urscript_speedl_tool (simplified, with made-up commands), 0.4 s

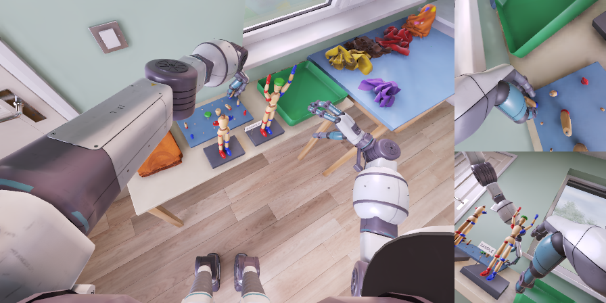R 357 614 466, -66 50 56, -38 -86 33, 119, tips 21 -14 152, 30 130 154, 6 130 154. L 28 740 759, -44 90 -6, -68 -38 -63, 26, tips 21 -35 153, 34 -81 154, 9 -82 154. Base. Camera 1507, 0 88 47, 100 0 0

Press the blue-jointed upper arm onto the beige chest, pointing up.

right: speedl(in_tool([0.000, 0.000, 0.000, 0.00, 0.00, 0.00]), a=5)
right: rq_move(0)
right: set_thumb([0.000, 0.000, 0.000])
right: set_index([0.000, 0.000, 0.000])
right: set_middle([0.000, 0.000, 0.000])
left: speedl(in_tool([0.000, 0.001, 0.001, 0.00, 0.00, 0.00]), a=5)
left: rq_move(199)
left: set_thumb([0.000, 0.000, 0.000])
left: set_index([0.000, 0.000, 0.000])
left: set_middle([0.000, 0.000, 0.000])
set_base([0.000, 0.000, 0.000])
